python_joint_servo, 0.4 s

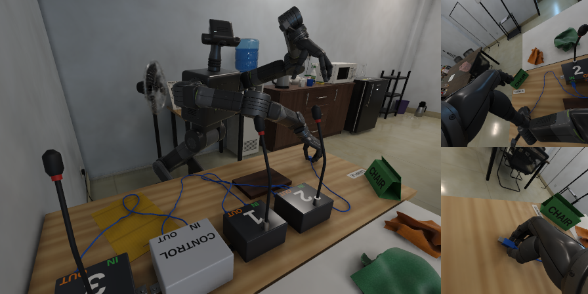R joints 96 -2 -113 79 -124 49 -99, 529 146 775, -3 8 -100, 93 37 0, 12, tips 15 30 125, 21 59 126, 4 55 125, -12 53 122, -28 54 109. L joints 116 7 -63 81 67 -111 66, 504 -23 1174, 0 0 -100, -100 0 0, 96, tips 15 12 123, 21 -106 124, 4 -106 125, -13 -107 122, -28 -104 102. Torso joints 217. Base. Camera 733 -921 1269, -53 74 -40, 81 58 0
right.servo_j([1.684, -0.029, -1.969, 1.373, -2.170, 0.859, -1.733])
right.gripper.move(0.012)
right.move_thumb(0.015, 0.030, 0.125)
right.move_index(0.021, 0.059, 0.126)
right.move_middle(0.004, 0.055, 0.125)
right.move_ring(-0.012, 0.053, 0.122)
right.move_little(-0.028, 0.054, 0.109)
left.servo_j([2.026, 0.118, -1.091, 1.414, 1.170, -1.934, 1.144])
left.gripper.move(0.096)
left.move_thumb(0.015, 0.012, 0.123)
left.move_index(0.021, -0.106, 0.124)
left.move_middle(0.004, -0.106, 0.125)
left.move_ring(-0.013, -0.107, 0.122)
left.move_little(-0.028, -0.104, 0.102)
torso.move(0.217)
base.move(0.000, 0.000, 0.000)

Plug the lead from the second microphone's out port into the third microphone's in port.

right.servo_j([1.701, -0.021, -1.961, 1.396, -2.160, 0.876, -1.723])
right.gripper.move(0.000)
right.move_thumb(0.017, 0.053, 0.117)
right.move_index(0.020, 0.046, 0.122)
right.move_middle(0.004, 0.050, 0.123)
right.move_ring(-0.012, 0.051, 0.122)
right.move_little(-0.027, 0.053, 0.109)
